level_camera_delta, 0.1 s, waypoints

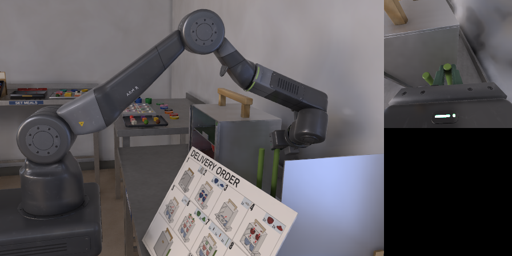R 285 315 1052, -14 50 85, 99 0 17, 16. Base. Camera 1306, 1 24 97, 100 -3 0

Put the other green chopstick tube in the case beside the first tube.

R500508500500500500484 B500499500
